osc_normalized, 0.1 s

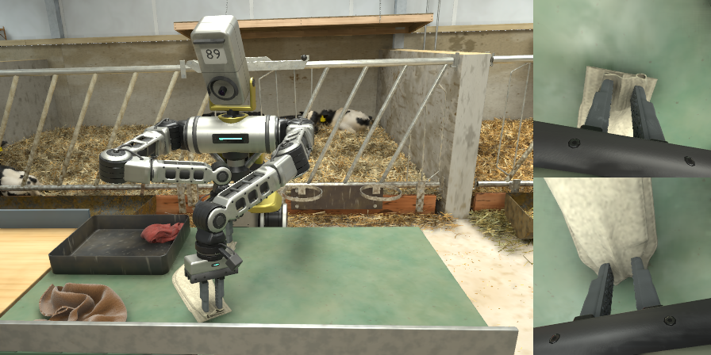R 260 -8 844, 0 0 -100, -37 -93 0, 22. L 595 27 846, 10 -3 -99, 56 -82 8, 22. Base. Camera 1371 238 1406, -95 -9 -31, -9 100 -3

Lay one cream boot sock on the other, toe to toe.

[0.002, 0.000, 0.003, 0.000, 0.000, 0.000, 0.20, 0.000, -0.002, 0.008, 0.000, 0.000, 0.000, 0.21, 0.000, 0.000, 0.000]
